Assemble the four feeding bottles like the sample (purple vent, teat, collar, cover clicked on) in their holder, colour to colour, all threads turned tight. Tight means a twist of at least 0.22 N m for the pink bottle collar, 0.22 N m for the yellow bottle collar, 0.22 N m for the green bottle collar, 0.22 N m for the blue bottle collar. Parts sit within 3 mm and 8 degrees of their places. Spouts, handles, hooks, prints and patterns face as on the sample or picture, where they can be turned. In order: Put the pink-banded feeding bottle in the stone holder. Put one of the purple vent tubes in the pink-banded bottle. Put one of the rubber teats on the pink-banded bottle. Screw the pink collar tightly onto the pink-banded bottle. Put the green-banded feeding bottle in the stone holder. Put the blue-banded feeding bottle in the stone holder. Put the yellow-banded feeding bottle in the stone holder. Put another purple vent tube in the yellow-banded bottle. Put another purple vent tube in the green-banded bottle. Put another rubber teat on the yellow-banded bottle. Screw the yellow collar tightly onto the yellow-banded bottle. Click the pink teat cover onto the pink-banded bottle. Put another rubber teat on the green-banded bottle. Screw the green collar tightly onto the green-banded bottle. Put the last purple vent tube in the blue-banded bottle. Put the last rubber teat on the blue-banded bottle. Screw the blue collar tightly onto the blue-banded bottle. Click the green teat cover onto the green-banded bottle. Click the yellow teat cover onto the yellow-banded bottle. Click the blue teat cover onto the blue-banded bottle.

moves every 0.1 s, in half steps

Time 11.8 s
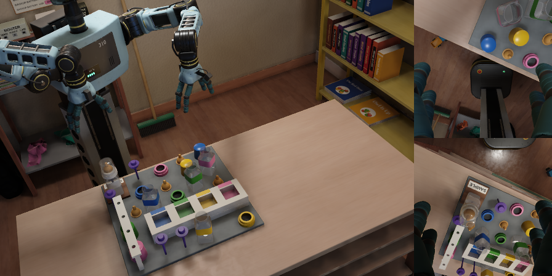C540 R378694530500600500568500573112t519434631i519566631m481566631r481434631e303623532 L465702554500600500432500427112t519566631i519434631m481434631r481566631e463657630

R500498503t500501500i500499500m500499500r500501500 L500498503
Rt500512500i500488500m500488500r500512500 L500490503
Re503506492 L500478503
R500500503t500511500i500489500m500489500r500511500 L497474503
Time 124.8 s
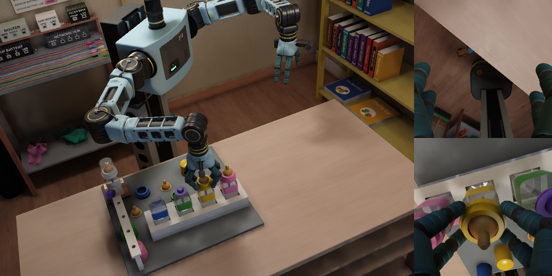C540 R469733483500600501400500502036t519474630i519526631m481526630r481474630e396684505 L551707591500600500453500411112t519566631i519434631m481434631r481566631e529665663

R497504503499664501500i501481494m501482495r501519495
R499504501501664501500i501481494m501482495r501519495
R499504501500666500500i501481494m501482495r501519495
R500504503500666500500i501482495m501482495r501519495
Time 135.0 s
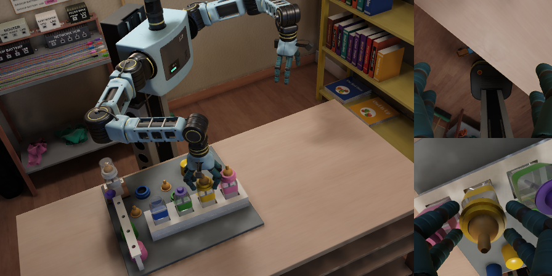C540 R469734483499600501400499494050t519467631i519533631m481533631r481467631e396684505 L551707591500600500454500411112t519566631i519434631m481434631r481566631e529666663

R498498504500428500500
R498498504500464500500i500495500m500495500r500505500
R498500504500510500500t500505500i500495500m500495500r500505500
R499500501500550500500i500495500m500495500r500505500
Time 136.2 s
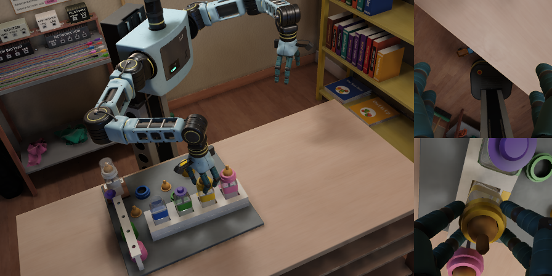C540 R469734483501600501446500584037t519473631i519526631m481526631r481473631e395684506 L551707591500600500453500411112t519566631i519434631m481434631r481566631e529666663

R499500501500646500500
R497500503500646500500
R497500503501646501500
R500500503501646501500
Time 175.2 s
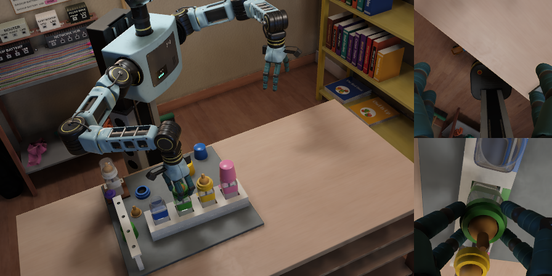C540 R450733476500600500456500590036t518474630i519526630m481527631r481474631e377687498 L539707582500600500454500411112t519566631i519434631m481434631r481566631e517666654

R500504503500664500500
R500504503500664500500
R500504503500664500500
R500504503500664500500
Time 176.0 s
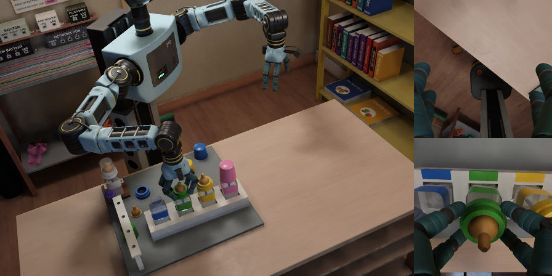C540 R450734476500600500596500529036t518474630i519526630m481527631r481474631e377686498 L539707582500600500454500411112t519566631i519434631m481434631r481566631e517666654

R499500501500568500500t500503499i500495499m500495499r500505499
R499498501500530500500t500499500i500501500m500501500r500499500
R500498503500490500500t500497500i500503500m500503500r500497500
R500498503500454500500t500496500i500504500m500504500r500496500
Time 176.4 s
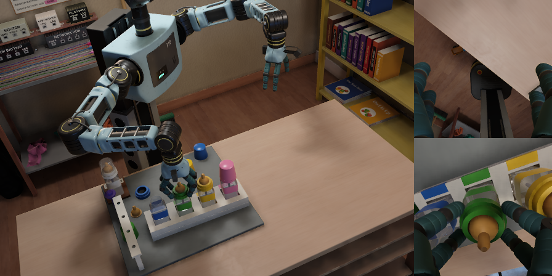C540 R450733476500600500600500504040t519472630i519528630m481529631r481472631e377686498 L539707582500600500454500411112t519566631i519434631m481434631r481566631e517666654

R500498503500414500500
R500498503500382500500
R500498503500362500500i500502500r500498500
R498498504500354500500t500499501
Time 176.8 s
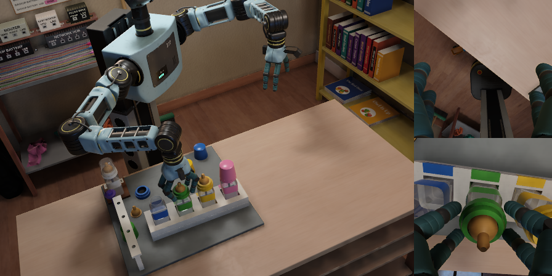C540 R450734476500600500583500555046t519469630i519531630m481531631r481469631e377686498 L539707582500600500454500411112t519566631i519434631m481434631r481566631e517666654

R498498504500350500500t500498501m500501500r500498500
R498498504500350500500i500501501
R500498503499348499500
R499498501499348499500
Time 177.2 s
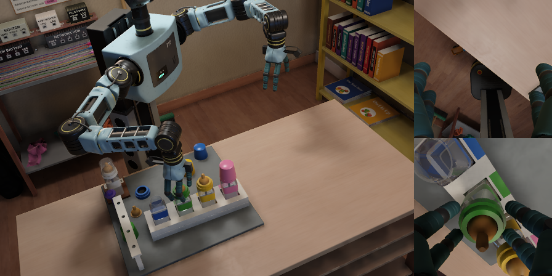C540 R450733476500600500517500599049t519467631i519532631m481532631r481468631e377686498 L539707582500600500454500411112t519566631i519434631m481434631r481566631e517666654

R499498501499348499500
R499498501500348500500
R500498503500348500500
R500498503500348500500
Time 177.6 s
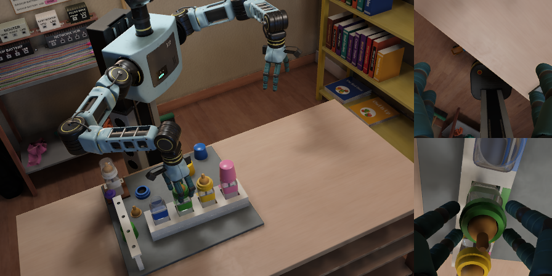C540 R450733476500600500439500579049t519467631i519533631m481532631r481468631e377686498 L539707582500600500454500411112t519566631i519434631m481434631r481566631e517666654

R498498504499348499500
R498498504499348499500
R498498504499348499500
R499498501500350500500
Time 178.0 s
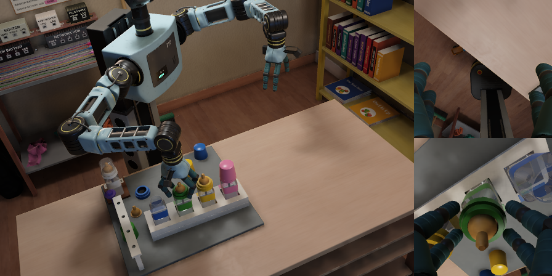C540 R450733476501600500400501509049t519467631i519532631m481532631r481467631e377686498 L539707582500600500454500411112t519566631i519434631m481434631r481566631e517666654

R499498501500350500500
R499498501500348500500
R500498503500348500500e503496500 Le499500496
R498498504500348500500
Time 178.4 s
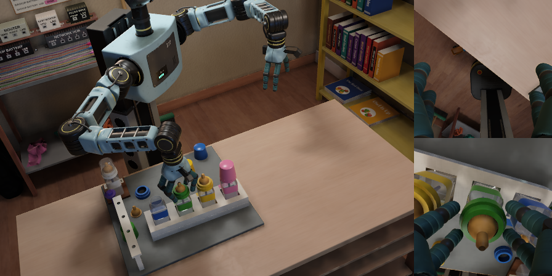C540 R450733476500600501426500433049t519467631i519532631m481532631r481467631e377687498 L539707582500600500454500411112t519566631i519434631m481434631r481566631e517666654

R500498503499348499500
R498498504500348500500
R500498503500348500500
R499498501500348500500
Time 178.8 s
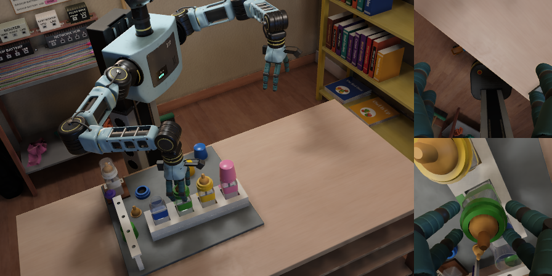C540 R450733476500600500498500400049t519467631i519532631m481532631r481467631e377686498 L539707582500600500454500411112t519566631i519434631m481434631r481566631e517666654

R499498501500350500500
R499500501500352500500
R498500504500370500500
R498498504500394500500t500505500i500495499m500495500r500505500
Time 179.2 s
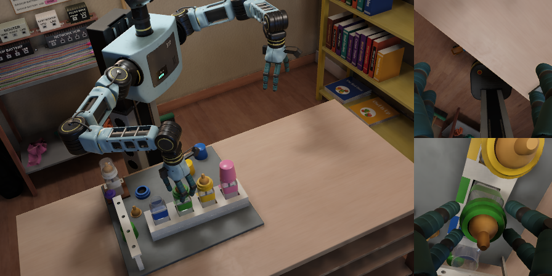C540 R450733476500600500570500429049t519467631i519532631m481532631r481467631e377686498 L539707582500600500454500411112t519566631i519434631m481434631r481566631e517666654

R500498503500430500500
R500498503500460500500t500505500i500495500
Rt500505500i500495500m500496500r500504500
Rt500501500i500500501m500500501r500500501
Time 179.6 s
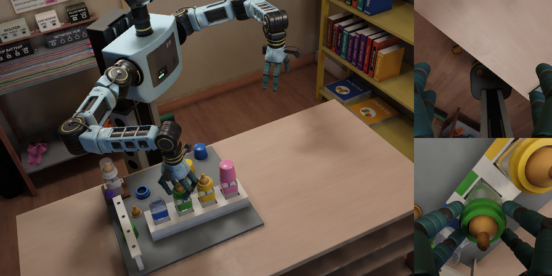C540 R450733476499600500589500454040t519472631i519529631m481528631r481471631e377686498 L539707582500600500454500411112t519566631i519434631m481434631r481566631e517666654

Rt500505499i500493499m500493499r500507499
Rt500509497i500485496m500485496r500515496
Rt500513496i500479493m500479494r500521494
Ri500480494r500519494
R498498504500508500500
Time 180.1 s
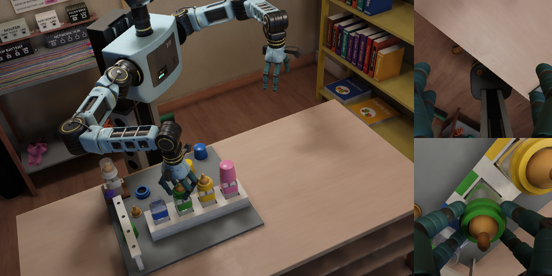C540 R450734476499600500589500454037t519474630i519527631m481526631r481473631e377686498 L539707581500600500454500411112t519566631i519434631m481434631r481566631e517666654

R498498504500548500500m500482494
R499500501500594500500
R499500501500632500500
R500500503500650500500
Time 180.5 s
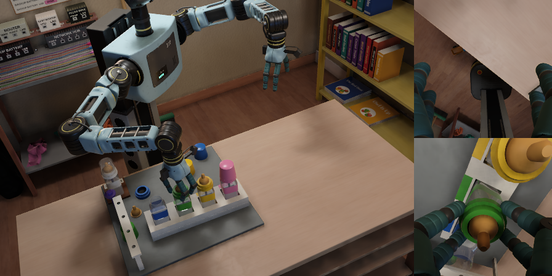C540 R450734476499600500565501424037t519474630i519527631m481526630r481473630e377686498 L539707582500600500454500411112t519566631i519434631m481434631r481566631e517666654

R500500503500656500500
R500500503500658500500
R500500503500660500500
R500500503500660500500
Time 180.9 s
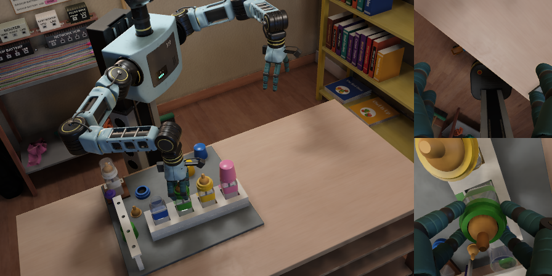C540 R450734476500600501486501401037t519474630i519527631m481526630r481473630e377686498 L539707582500600500454500411112t519566631i519434631m481434631r481566631e517666654

R500500503500660500500
R500500503500660500500
R500500503500660500500
R500500503500658500500
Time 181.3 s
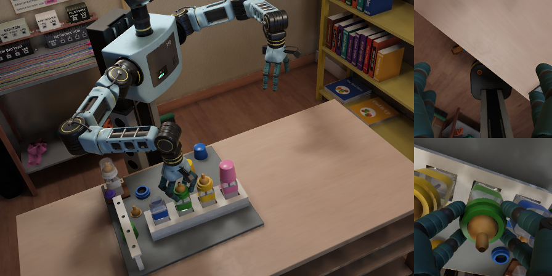C540 R450734476500600501415501447037t519474630i519527631m481526630r481473630e377686498 L539707582500600500454500411112t519566631i519434631m481434631r481566631e517666654

R500500503500658500500
R500500503499658501500
R500500503499660501500
R500500503497660500500
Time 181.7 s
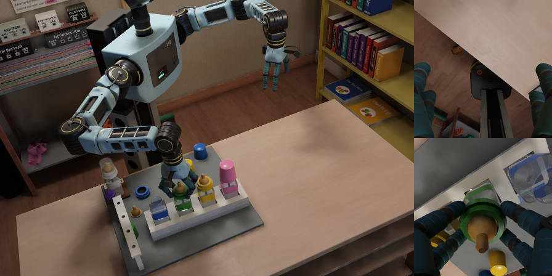C540 R450734476500600500404500529037t519474630i519527631m481526630r481474630e377687498 L539707582500600500454500411112t519566631i519434631m481434631r481566631e517666654

R500500503499660499500
R500500503499660499500
R500500503500660500500
R500500503500660500500e503498497
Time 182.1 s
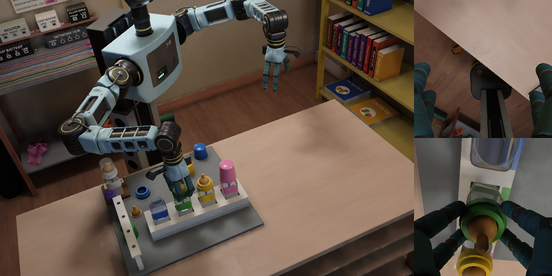C540 R450734476500600500461500592037t519474630i519527631m481526630r481474630e377687498 L539707582500600500454500411112t519566631i519434631m481434631r481566631e517666654

R500500503500660500500
R500500503500658500500
R499500501500658500500
R499500501500660500500
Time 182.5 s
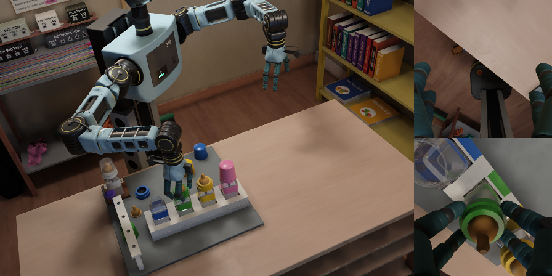C540 R450734476500600500544500590037t519474630i519527631m481526630r481474630e377686498 L539707582500600500454500411112t519566631i519434631m481434631r481566631e517666654

R499500501500660500500
R500500503500656500500
R500500503500634500500
R500500503500604500500t499508498i500486496m500486496r500514496
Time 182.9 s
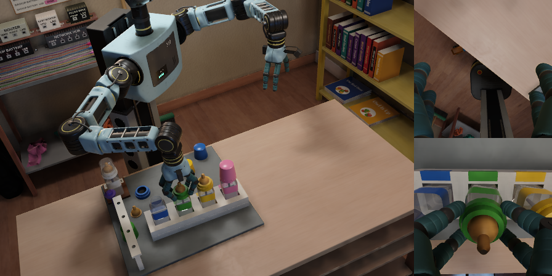C540 R450734476500600500596500528037t519474630i519527631m481526630r481473630e377686498 L539707582500600500454500411112t519566631i519434631m481434631r481566631e517666654

R500498503500566500500t500503500i500495499m500495499r500505499
R500498503500528500500t500499500i500501500m500501500r500499500
R500498503500488500500t500497500i500503500m500503500r500497500
R500498503500452500500t500496500i500504500m500504500r500496500
